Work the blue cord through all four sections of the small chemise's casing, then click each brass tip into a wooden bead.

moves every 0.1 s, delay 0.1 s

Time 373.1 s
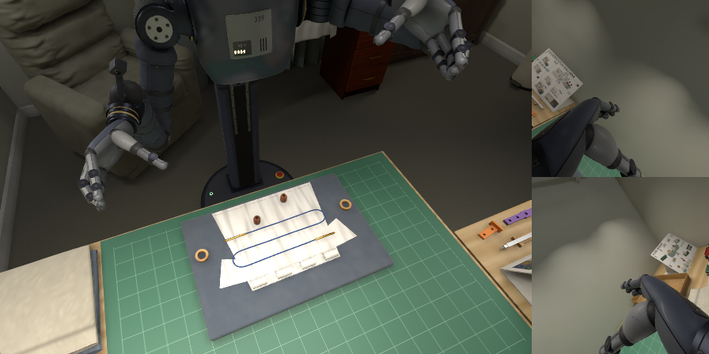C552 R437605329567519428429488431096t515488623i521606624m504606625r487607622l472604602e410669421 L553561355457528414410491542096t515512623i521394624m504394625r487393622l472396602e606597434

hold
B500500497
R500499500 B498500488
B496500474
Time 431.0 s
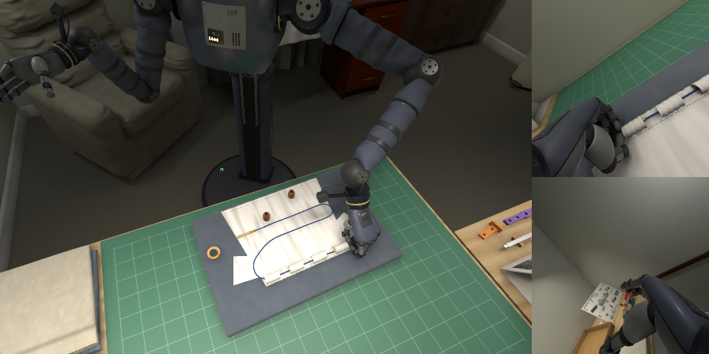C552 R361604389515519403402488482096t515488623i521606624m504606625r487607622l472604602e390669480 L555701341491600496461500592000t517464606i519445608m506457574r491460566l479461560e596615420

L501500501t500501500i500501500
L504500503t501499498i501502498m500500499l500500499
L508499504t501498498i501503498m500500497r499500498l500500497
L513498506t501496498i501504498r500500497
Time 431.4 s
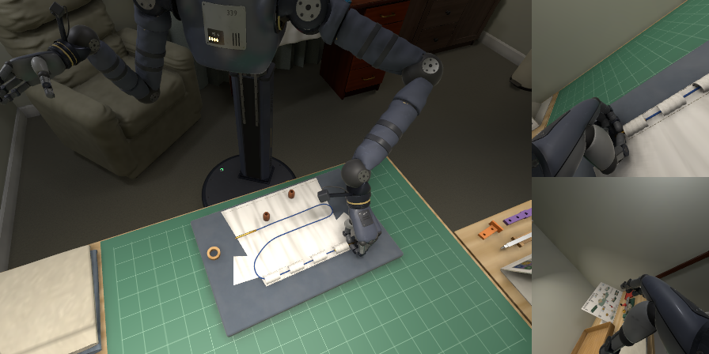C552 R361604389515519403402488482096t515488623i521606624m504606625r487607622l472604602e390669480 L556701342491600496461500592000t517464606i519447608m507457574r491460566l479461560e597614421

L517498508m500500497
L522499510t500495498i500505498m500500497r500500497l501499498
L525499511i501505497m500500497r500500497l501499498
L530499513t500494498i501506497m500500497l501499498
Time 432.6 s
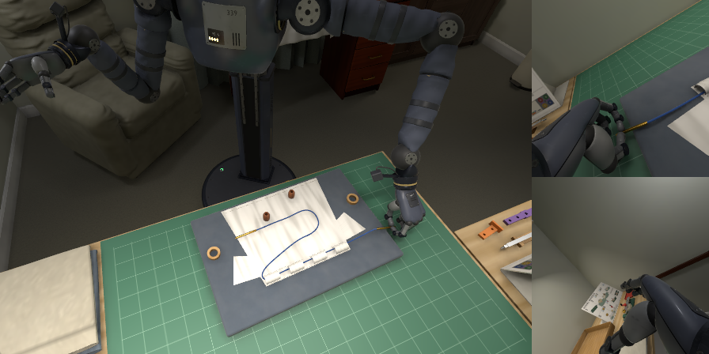C552 R361604389515519403402488482096t515488623i521606624m504606625r487607622l472604602e390669480 L589702356484598493462500592000t518463606i523448608m507456563r490458557l478459551e605595432

L505508503t500494497r500499499
L503505502t500498499i499502499r501500500
Lt500501500i500499500
Lt501502500i501497500r500501500
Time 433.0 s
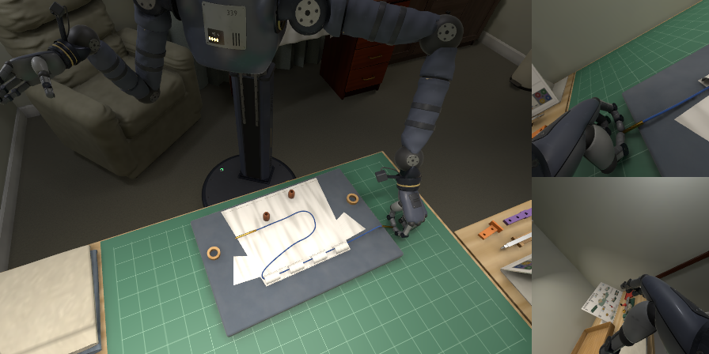C552 R361604389515519403402488482096t515488623i521606624m504606625r487607622l472604602e390669480 L592705357481598492462500592000t517463606i522448608m507456563r490458557l478459551e605596432

Lt501504500i501496500
Lt500505500i501495500
Lt500506500i499491500m500501505r500500503l500500503
Lt500503500i497493500m500501507r500501504l500501503
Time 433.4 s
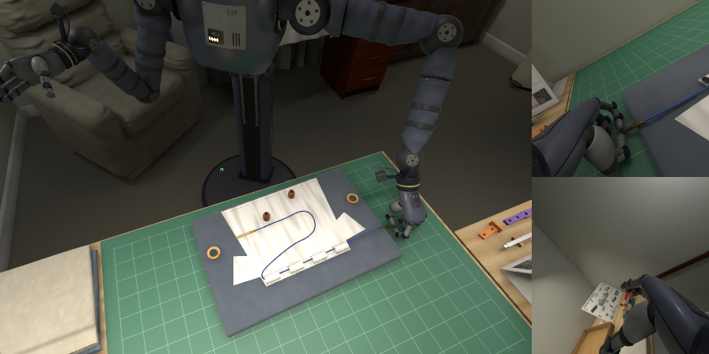C552 R361604389515519403402488482096t515488623i521606624m504606625r487607622l472604602e390669480 L592705357482598492462500592003t518467606i523443608m507456563r490459557l478459551e605596432

Lt500501500i496495500m500501507r499499505l500502506
Lm500500506r500501506
Li498500500l500500503
L500499500m500500503l501500502
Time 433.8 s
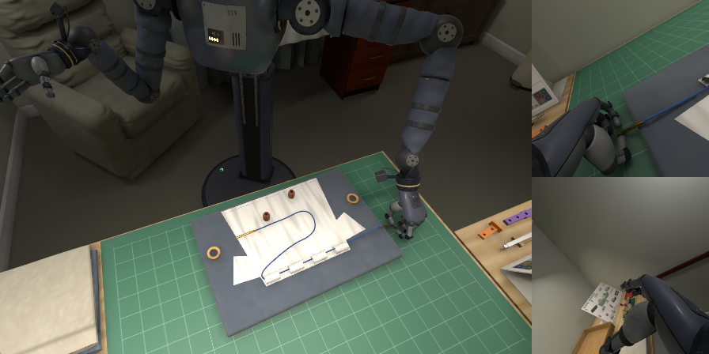C552 R361604389515519403402488482096t515488623i521606624m504606625r487607622l472604602e390669480 L592705357482598492462500592007t518469606i519437608m507457572r490459563l478461557e605596432

Li499500499r500500502
hold
Li499500500l500500501
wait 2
L498497500501501497500
L496494499502502494500
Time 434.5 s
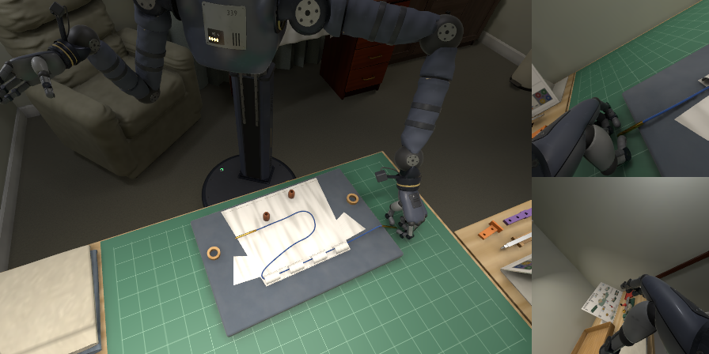C552 R361604389515519403402488482096t515488623i521606624m504606625r487607622l472604602e390669480 L592705357482598492462500592007t518469606i518437608m507457574r490460566l478461559e605596432

L494492499503504491500
L493492499504505488500
L492492498505505486500
L491494498505506486500
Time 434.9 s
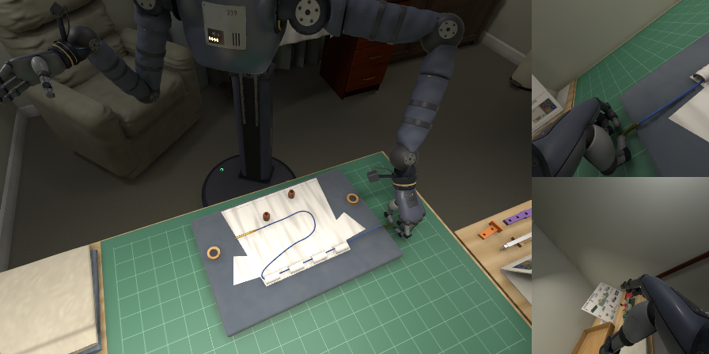C552 R361604389515519403402488483096t515488623i521606624m504606625r487607622l472604602e390669480 L590702357495600497467501594007t518469606i518437608m507457574r490460566l478461559e605595432

L490496499505506486500
L489498498505506486500
L489500498504505487500
L490500498503504490500
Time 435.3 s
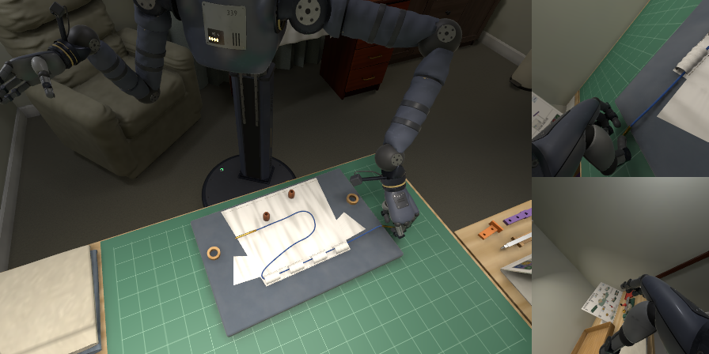C552 R361604389515519403402488483096t515488623i521606624m504606625r487607622l472604602e390669480 L587700356516599504475500597007t518469606i518437608m507457574r490460566l478461559e604598430

L492500498502502494500
L494501499t499499500
Lt500498500i501503499r500500499
L499501500i500502500r499500500
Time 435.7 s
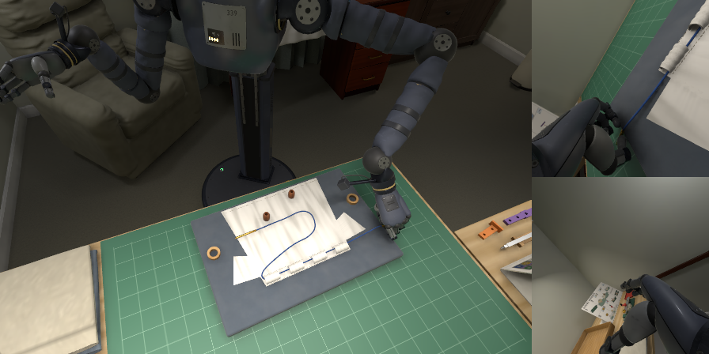C552 R361604389515519403402488482096t515488623i521606624m504606625r487607622l472604602e390669480 L583700356526596506479500598007t518469606i518437608m507457574r490460566l478461559e603603428

Lt500498499i500503499m500500499r500500499
Lt500498500i500503500m500499500r500500501
L500500500t500497500i501505500
Lt500497501
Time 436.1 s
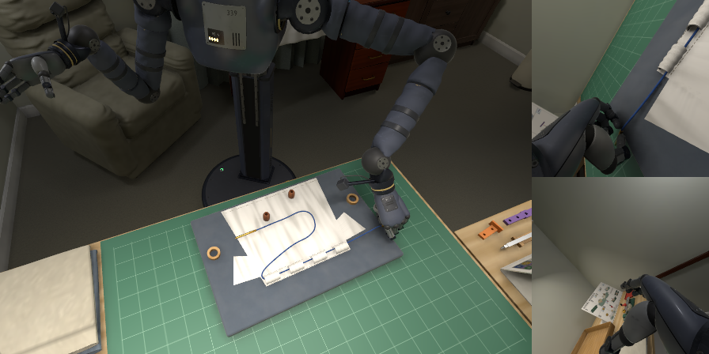C552 R361604389515519403402488482096t515488623i521606624m504606625r487607622l472604602e390669480 L583700355526596506479500598002t518466606i518441607m507457574r490460566l478461559e603603428

Li501505500
Lt500498500i500505500
Lt500498500i500505500
Lt500500499i500501499r500500499
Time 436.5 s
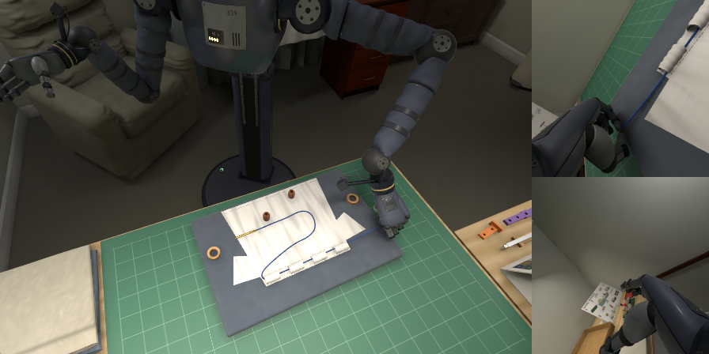C552 R361604389515519403402488482096t515488623i521606624m504606625r487607622l472604602e390669480 L583700355526596506479500598000t518464607i519446608m507456574r490460566l478461559e603603428

Lt501497497i501503497m500500498r500500498l501500499
Lt500494496i501505496m500500497r500500497l501500497
Lt501493496r500500497
L500497500t500493497i501507497m500500497r500500497
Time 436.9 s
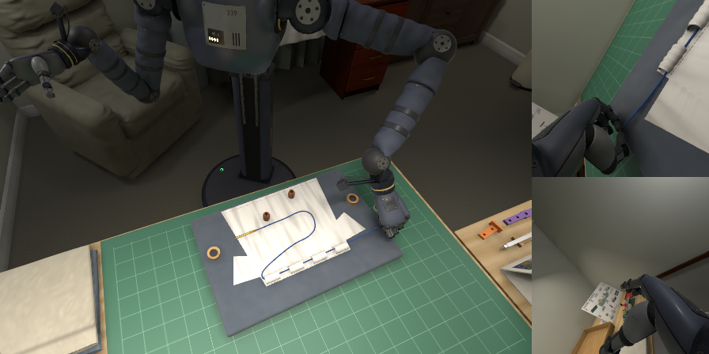C552 R361604389515519403402488482096t515488623i521606624m504606625r487607622l472604602e390669480 L583700355526596506479500598000t518463606i519446607m507456572r490460564l479461558e603603428

L500493500m500500497r500500497l500500498
L500488500m500500497r500500497l500500498
L500486500t501492496m500500497r500500497l500499498
L500485500
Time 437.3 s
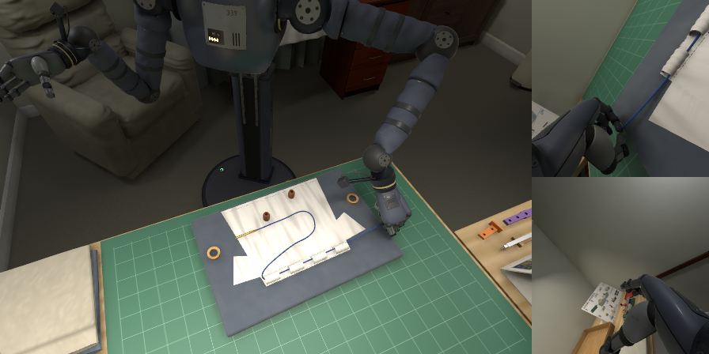C552 R361604389515519403402488482096t515488623i521606624m504606625r487607622l472604602e390669480 L583696355526596506479500598000t517464606i519447608m507456568r490460561l479460555e603601429

L500485500t501493497m500500497r500499497l500499498
L500490500t501496498i501504498m500500497l500499498
Li501503498
Lr500498499
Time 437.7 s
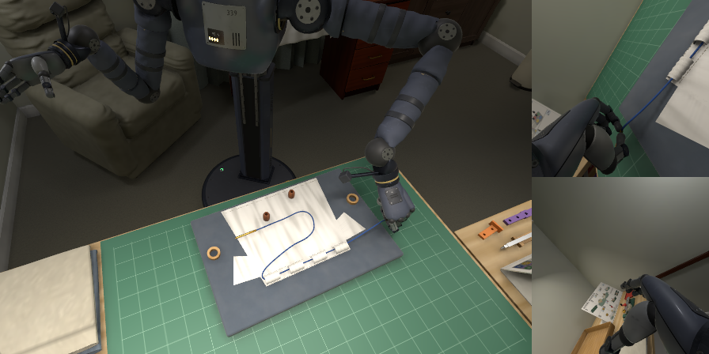C552 R361604389515519403402488483096t515488623i521606624m504606625r487607622l472604602e390669480 L583691356526596506479500598000t518464606i519447608m507456565r490459558l478459553e604597430

Lt500497498
L499500501t500496498i500504498
L496497506498498501500t500495498
L493494512496495503500i501505497m500499499r499500499l500500499
